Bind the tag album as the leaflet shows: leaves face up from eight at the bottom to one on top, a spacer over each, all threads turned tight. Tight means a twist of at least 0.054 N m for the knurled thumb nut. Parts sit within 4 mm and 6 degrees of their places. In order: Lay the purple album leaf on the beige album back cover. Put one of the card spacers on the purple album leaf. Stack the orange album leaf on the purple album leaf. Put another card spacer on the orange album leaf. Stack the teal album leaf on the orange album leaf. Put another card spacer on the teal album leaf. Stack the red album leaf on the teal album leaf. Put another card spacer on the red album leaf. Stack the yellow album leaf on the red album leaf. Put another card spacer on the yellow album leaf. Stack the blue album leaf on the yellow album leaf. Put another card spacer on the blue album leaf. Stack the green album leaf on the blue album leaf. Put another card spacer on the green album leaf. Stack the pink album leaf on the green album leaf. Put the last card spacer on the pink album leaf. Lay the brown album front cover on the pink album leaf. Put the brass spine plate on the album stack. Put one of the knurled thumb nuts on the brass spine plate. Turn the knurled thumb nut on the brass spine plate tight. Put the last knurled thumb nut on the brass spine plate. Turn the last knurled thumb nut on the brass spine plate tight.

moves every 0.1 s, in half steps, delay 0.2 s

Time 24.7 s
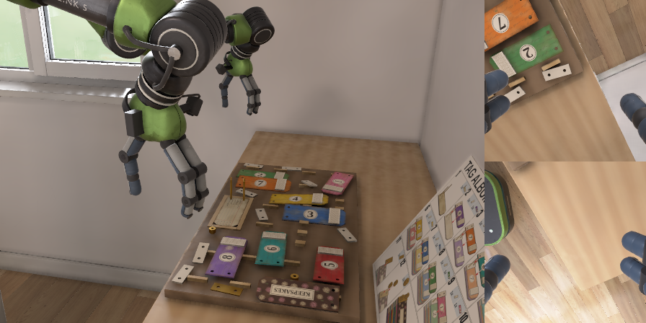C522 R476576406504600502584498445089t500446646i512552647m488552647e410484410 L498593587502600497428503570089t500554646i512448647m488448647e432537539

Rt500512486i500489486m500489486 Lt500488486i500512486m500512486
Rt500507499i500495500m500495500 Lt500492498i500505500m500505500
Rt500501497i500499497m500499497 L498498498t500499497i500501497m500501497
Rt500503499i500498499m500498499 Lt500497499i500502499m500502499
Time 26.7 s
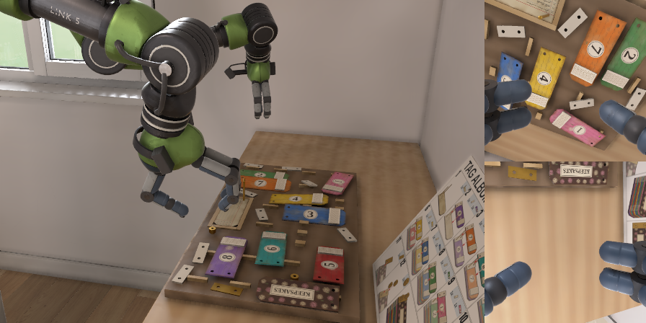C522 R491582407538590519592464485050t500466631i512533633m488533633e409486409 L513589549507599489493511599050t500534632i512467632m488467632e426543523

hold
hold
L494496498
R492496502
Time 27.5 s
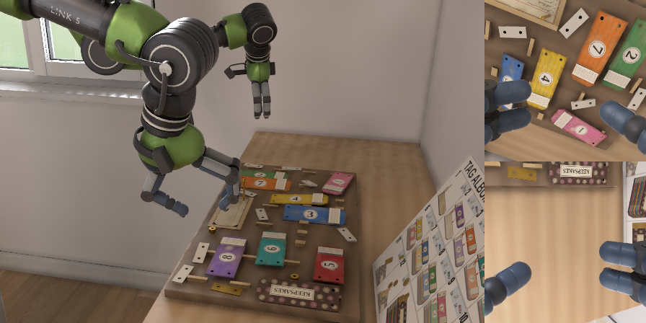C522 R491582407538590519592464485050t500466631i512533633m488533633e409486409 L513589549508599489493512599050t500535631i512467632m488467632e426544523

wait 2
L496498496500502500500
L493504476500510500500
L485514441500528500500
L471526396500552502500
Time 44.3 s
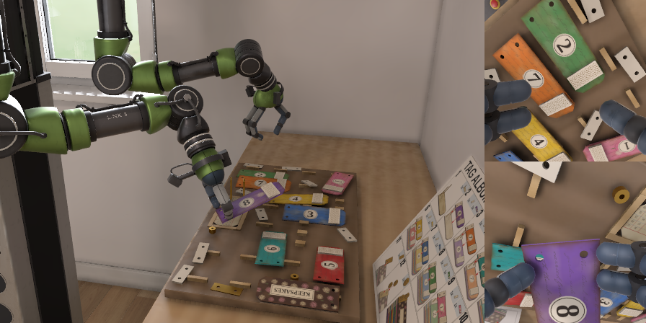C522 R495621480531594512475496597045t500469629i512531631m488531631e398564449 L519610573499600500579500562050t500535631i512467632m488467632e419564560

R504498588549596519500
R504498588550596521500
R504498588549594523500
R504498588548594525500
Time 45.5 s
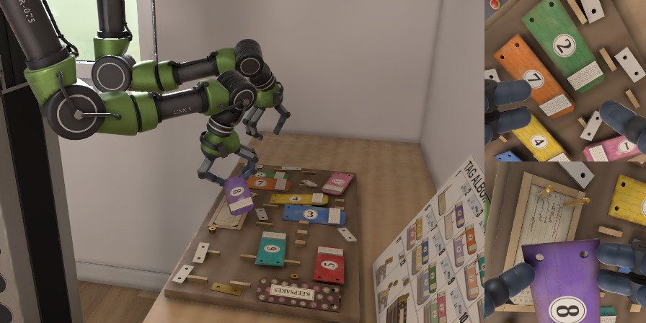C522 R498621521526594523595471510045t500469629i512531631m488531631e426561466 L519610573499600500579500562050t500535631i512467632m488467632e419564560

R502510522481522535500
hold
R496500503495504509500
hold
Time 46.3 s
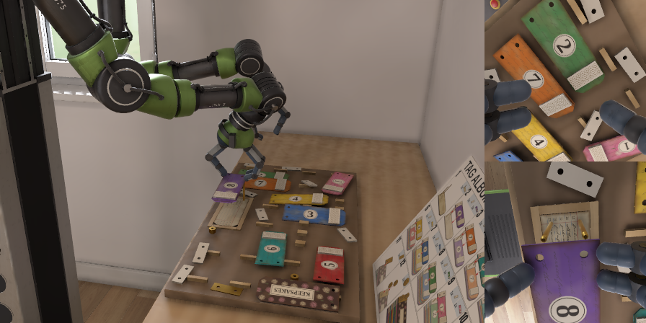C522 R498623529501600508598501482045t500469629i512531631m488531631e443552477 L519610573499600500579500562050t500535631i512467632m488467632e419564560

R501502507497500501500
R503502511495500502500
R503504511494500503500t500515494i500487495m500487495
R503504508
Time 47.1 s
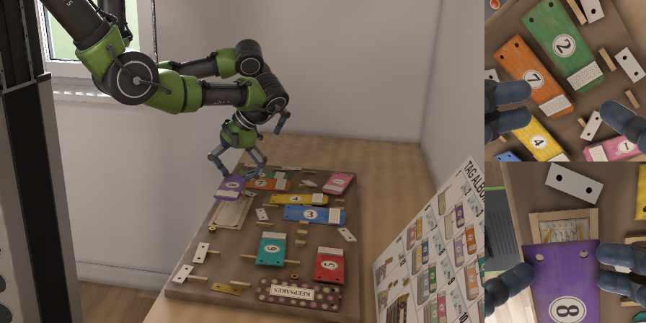C522 R500624531499600505598502482045t500469629i512531631m488531631e446549480 L519610573499600500579501562050t500535631i512467632m488467632e419564560

R498512499
R498512499
R498514499
R496514498
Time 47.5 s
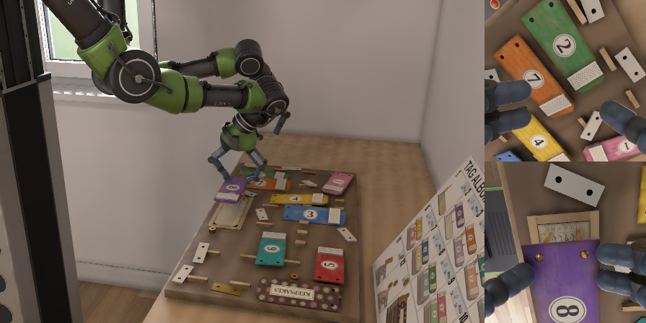C522 R500626532499600505598502482045t500469629i512531631m488531631e447548480 L519610573499600500579500562050t500535631i512467632m488467632e419564560

R497514496
R497512496
R499512497
R498512499
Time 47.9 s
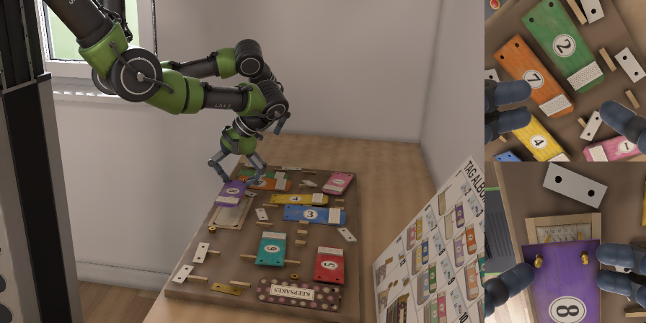C522 R500628532499600505598502482045t500469629i512531631m488531631e448548481 L519610573499600500579501562050t500535631i512467632m488467632e419564560

R498514499
R498514499
R498514499
R496512498
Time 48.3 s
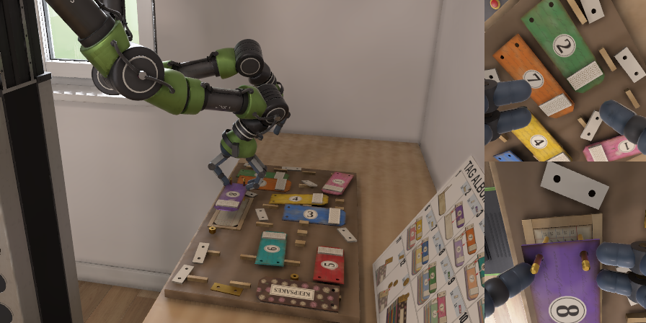C522 R500631532499600505598502482045t500469629i512531631m488531631e449547481 L519610573499600500579501562050t500535631i512467632m488467632e419564560

R496512498
R496512498
R498514499
R496514498
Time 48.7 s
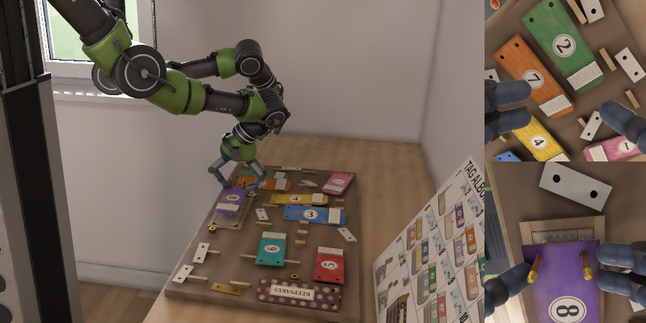C522 R500633532499600505598502482045t500469629i512531631m488531631e450546482 L519610573499600500579501562050t500535631i512467632m488467632e419564560

R498512499
R498512499
R498512499
R496514498
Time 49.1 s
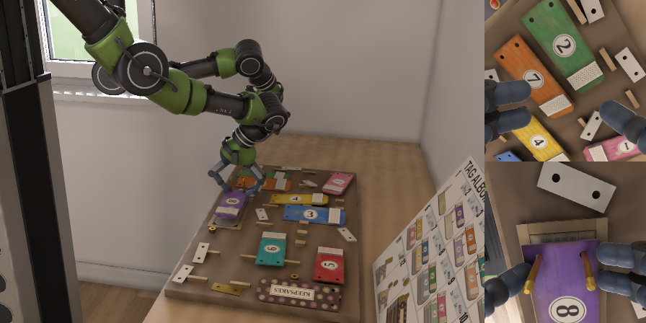C522 R500635532499600505598502482045t500469629i512531631m488531631e451545483 L519610573499600500579501562050t500535631i512467632m488467632e419564560

R498514499
R496514498
R498512499
R499512497
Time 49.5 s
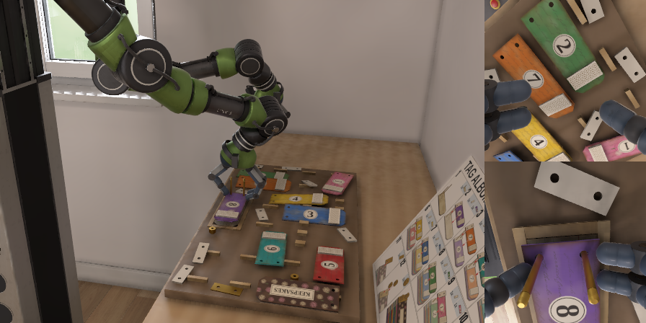C522 R500638532499600505598502482045t500469629i512531631m488531631e452544484 L519610573499600500579501562050t500535631i512467632m488467632e419564560

R499512497
R497508496
hold
hold
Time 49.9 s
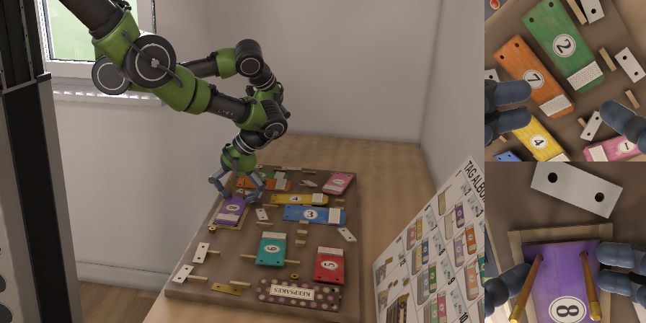C522 R500640532499600505598502482045t500469629i512531631m488531631e454542485 L519610573499600500579501562050t500535631i512467632m488467632e419564560

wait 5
R497500496t500508498i500493498m500493498
R497502496t500501500i500499500m500499500
Rt500498500i500502500m500502500
R496500498t500497502i500503502m500503502
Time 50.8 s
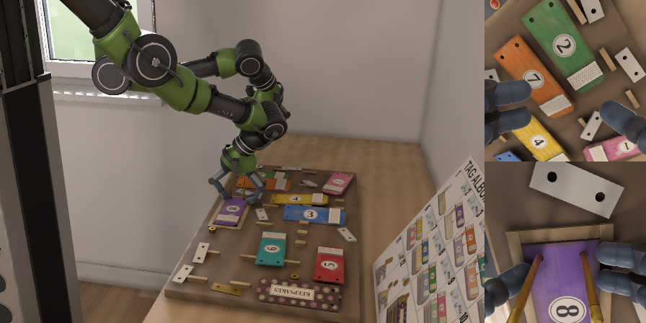C522 R500640532499600505598502482045t500469630i512530631m488530631e455542485 L519610573499600500579501562050t500535631i512467632m488467632e419564560

R496496498t500496504i500505504m500505504
R496490498t500497503
R498482499m500505503
R498470499i500502501
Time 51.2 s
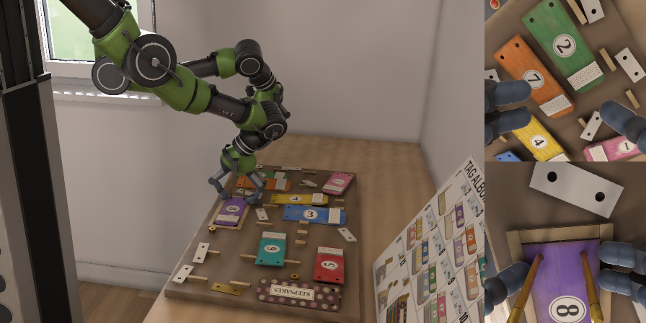C522 R500640532499600505598502482050t500466632i512533633m488532633e454542485 L519610573499600500579500562050t500535631i512467632m488467632e419564560

R498440499501500498500m500502501
R497410496503500495500i500500499m500499500
R498396487512494481500
R499396477524486467500i500499500
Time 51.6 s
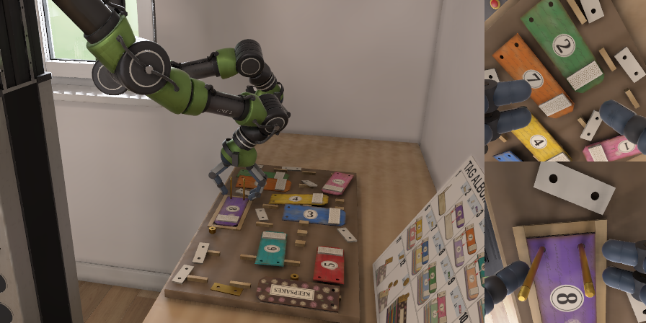C522 R500635532499600505598501482054t500465633i512536635m488536635e452545483 L519610573499600500579501562050t500535631i512467632m488467632e419564560

R503408459528472451500t500501500i500499500
R515426429525448434500t500504499i500497500m500497500
R527448401512422425500t500501500i500499500m500499500 L499498493t500493498i500506498m500506498
R541468375486402427500t500503499i500497499m500497499 L498500483500504500500t500488498i500512498m500512498
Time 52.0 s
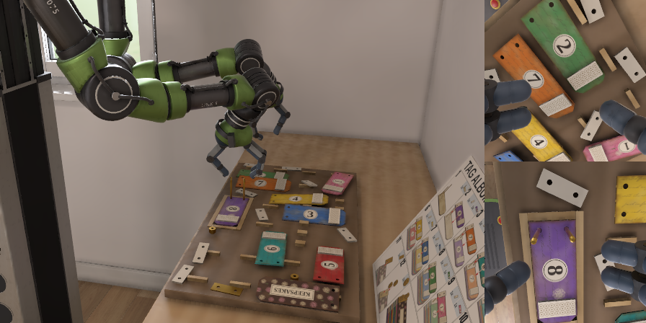C522 R501619529516597516598486490053t500465633i512535634m488535635e438555474 L519610573499600500579501562050t500535631i512467632m488467632e419564560

R549484359460390438500t500506498i500495499m500496499 L495504461500510500500
R555492351439384452500t500507497i500495498m500495498 L493512427500518500500i500505499m500505499
R557496347427382466500t500497499i500502499m500501498 L491524387500528500500t500495500i500505500m500505500
R558498345421380479500 L488540350500536500500t500496498i500503499m500503499
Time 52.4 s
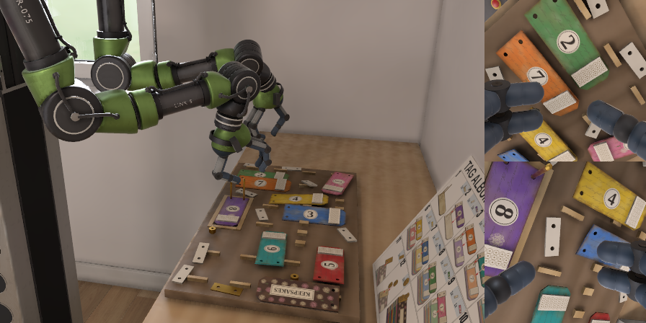C522 R508614510540588526579453538044t500470631i512531633m488531634e424561463 L518611569499600500580501559030t500524630i512477631m488477631e419564560

R558496345420378490500 L484556323497544501500t500498500i500501500m500501500
R559498344422374502500m500502500 L483572308497546501500t500496498i500503499m500503499
R557498347429376515500 L483578308497546501500t500491495i500507497m500507497
R556498358440382528500 L483574322497544501500t500499500i500501500m500501500
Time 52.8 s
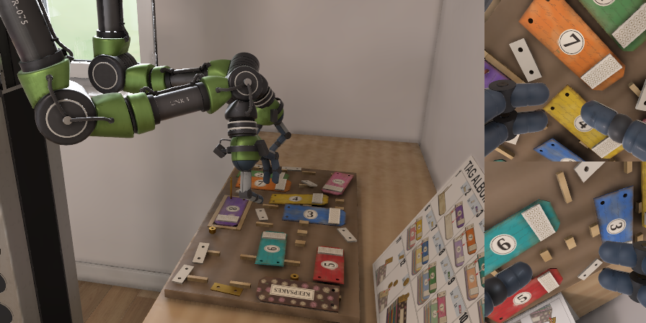C522 R517614487537591516531471591050t500466631i512533633m488533632e423562460 L517617547499600501590501543023t500520629i512480630m488480630e418564561

R549498377454398537500 L484562349497538501500t500502502i500500501m500500501
R538496409468422544500 L489544388496528500500i500498502m500498502
R525496439479448541500 L492528428496518500500
R514496469490472528500 Lt500501501
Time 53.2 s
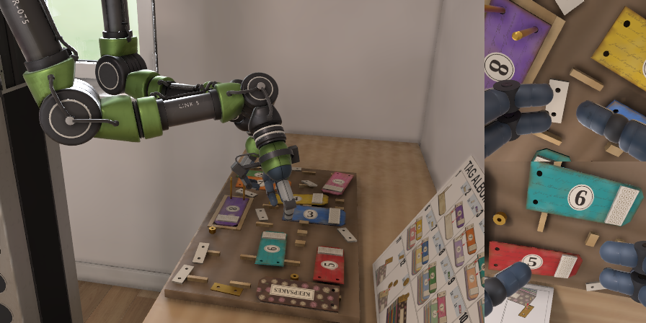C522 R525614466516599505473499596050t500466631i512533632m488533632e427561458 L515628521498600501598501522018t500518628i512483630m488483630e423565560

R506496485
L497500494
hold
hold
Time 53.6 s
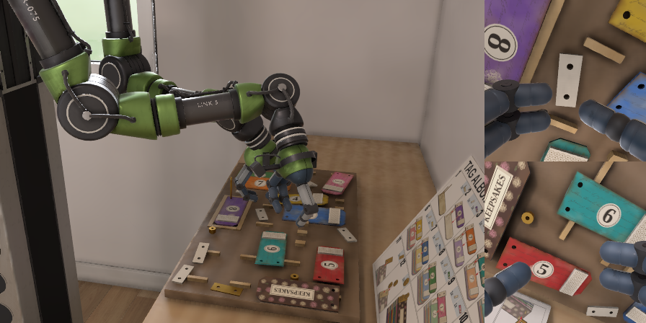C522 R528614461500600501457499590050t500466631i512533632m488533632e435559458 L514631515498600500599502516020t500519630i512482630m488482630e426565559

hold
hold
hold
R499500502 L501500503
hold
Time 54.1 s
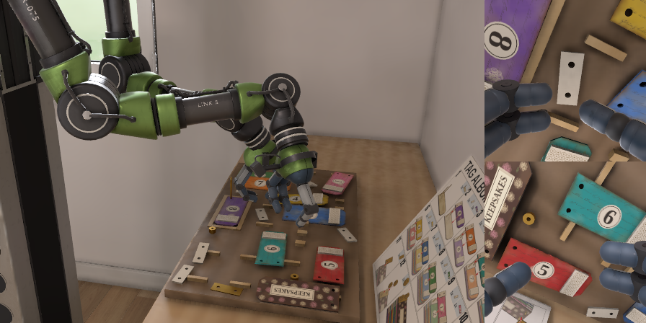C522 R528614460500600500457500590050t500466631i512533632m488533632e435559458 L514631514498600499599502516020t500519630i512482630m488482630e426565559

hold
hold
L499504497501500498500
L499510493500500496500
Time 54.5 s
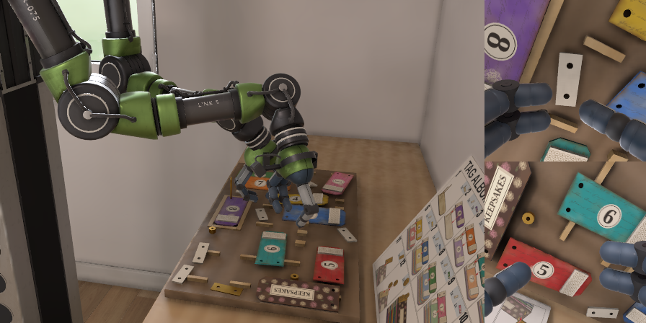C522 R528614460500600500457500590050t500466631i512533632m488533632e435559458 L514631514498600499599502516020t500519630i512482630m488482630e426565559

L498524490501500494500
L498536490
L499546493
L500546496
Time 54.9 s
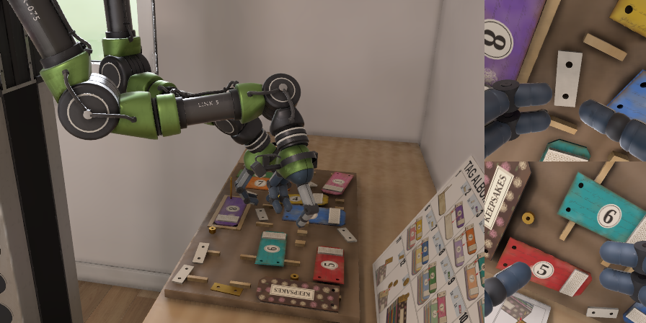C522 R528614461500600500457500590050t500466631i512533632m488533632e435559458 L514633513500600500599500516020t500519630i512482630m488482630e426564559

L499538497
L498528499
L497516501
hold
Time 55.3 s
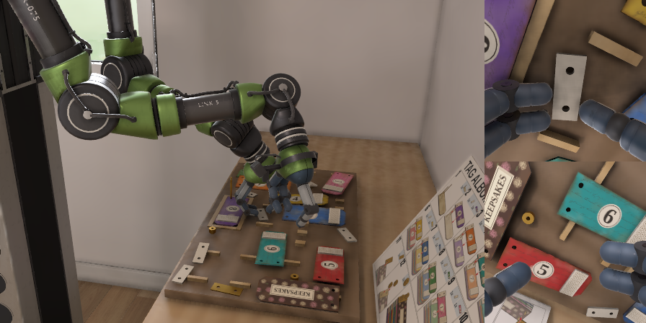C522 R528614460500600500457500590050t500466631i512533632m488533632e435559458 L515640513501600500599499516020t500519630i512482630m488482630e427564558

hold
Lt500496500i500504500m500504500
Lt500495500i500505500m500505500
Lt500495500i500505500m500505500
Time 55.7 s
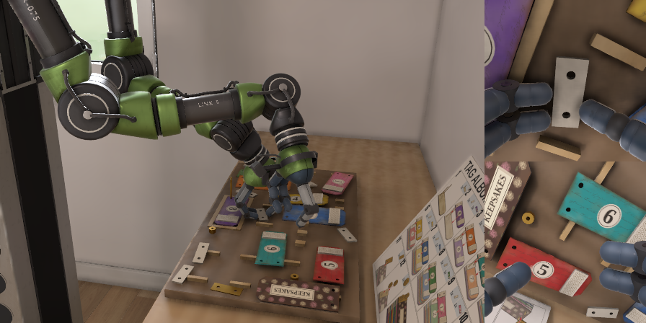C522 R528614461500600500457500590050t500466631i512533632m488533632e435559458 L515642513501600500599499516020t500519630i512482630m488482630e428564557

Lt500499500i500501500m500501500
Lt500497498i500502499m500502499
Lt500496497i500503498m500503498
hold
Lt500495498i500505498m500505498
hold
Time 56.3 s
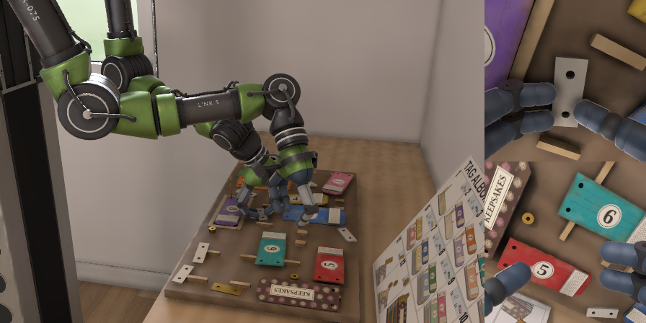C522 R528614460500600500457500590050t500466631i512533632m488533632e435558458 L515641513501600500599499516012t500514629i512485631m488485631e427564558

Lt500494497m500505497
Li500506497m500506497
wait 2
Lt500492495i500507496m500507496
L500496500t500491495
L500494500i500508496m500508496
L500488500
L498480499t500490494i500509496m500509496
L496468503500498500500
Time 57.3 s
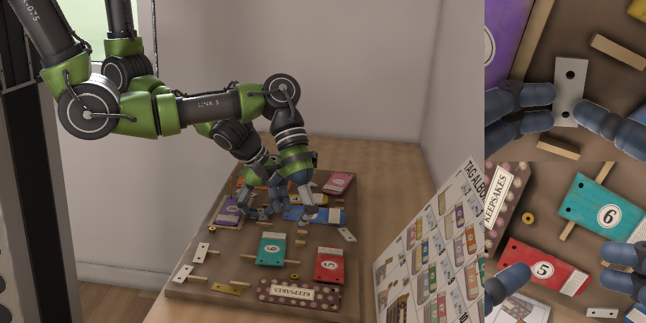C522 R528614460500600500457500590050t500466631i512533632m488533632e435559458 L515641513501600500599499516012t500514629i512485631m488485631e428564558

L493440510500484500500t500489493i500509495m500509495
L488414519500466500500
L481402535500436500500t500488492i500510494m500510494
L473408551502408501500
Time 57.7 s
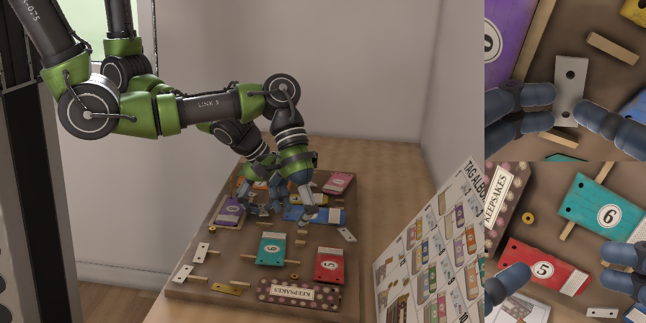C522 R528614460500600500457500590050t500466631i512533632m488533632e435559458 L515637513501600500598499518012t500514629i512485631m488485631e427564558

L468432565502386501500
L466458570502376501500
L466478570503374499500
L467492567503382499500
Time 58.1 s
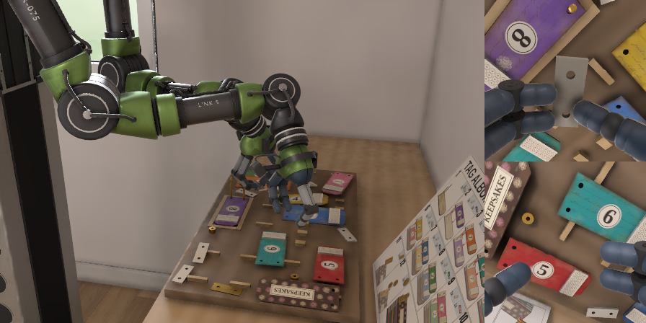C522 R528614461500600500457500590050t500466631i512533632m488533632e435559458 L511623520501600500583499555012t500514629i512485631m488485631e425565559

L475504552503406499500
L481512537502432501500
L489512521502460501500t500487492i500510495m500510495
hold
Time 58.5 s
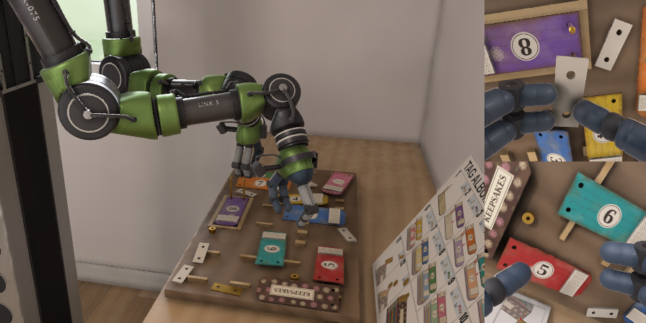C522 R528614461500600500457500590050t500466631i512533632m488533632e435558458 L507621530501600500535499594012t500514629i512486630m488486630e426564559

hold
L497500501502498501500
hold
hold
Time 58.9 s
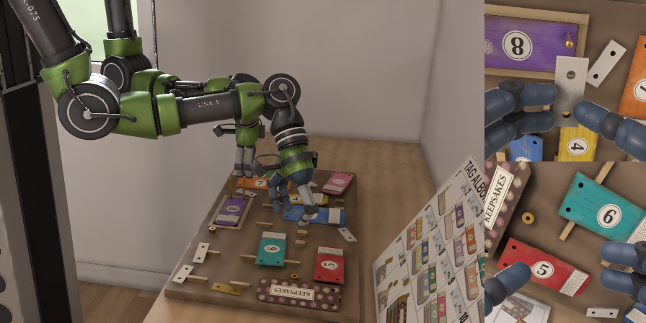C522 R528614461500600500457500590050t500466631i512533632m488533632e435559458 L506622533501600501518499598012t500514629i512486630m488486630e427564558

hold
L493500501
L488500501503500499500
L484502501
L482502500
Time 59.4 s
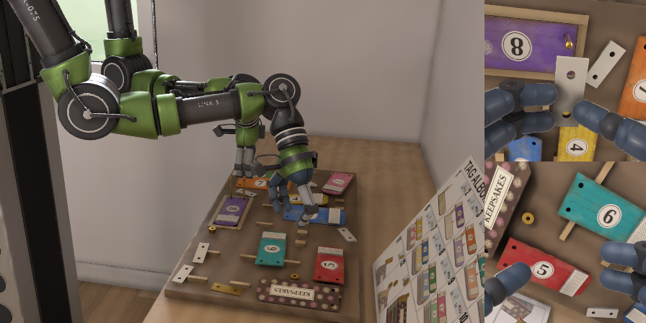C522 R528614461500600500457500590050t500466631i512533632m488533632e435559458 L505622533500600502518498598011t500514629i512486630m488486630e427564558

L482504500503500499500
L484504501
L485504499
L488504501
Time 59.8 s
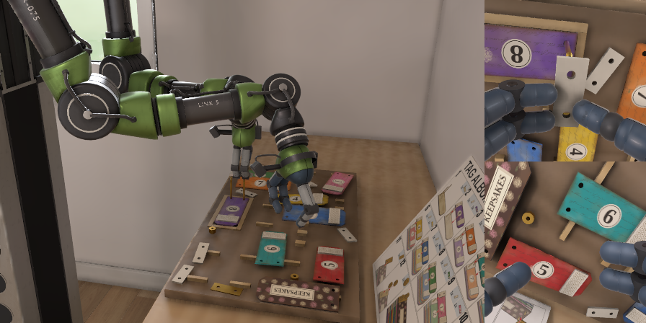C522 R528614461500600500457500590050t500466631i512533632m488533632e435559458 L503623533501600503518497598011t500514629i512486630m488486630e426565559

L491506500
L494510499
L496514500
L497514501
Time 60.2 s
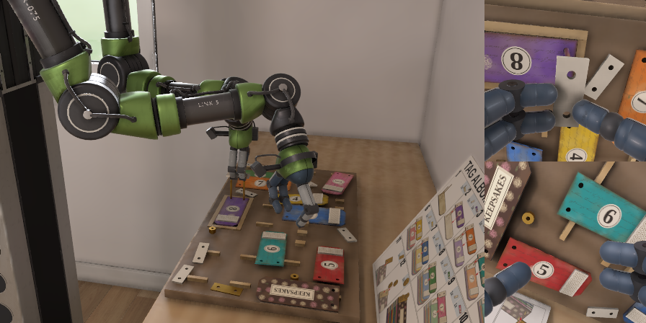C522 R528614461500600500457500590050t500466631i512533632m488533632e435558458 L501624533501600504518496598011t500514629i512486630m488486630e425565560

L497514501
L498514499
L498514499
L498514499
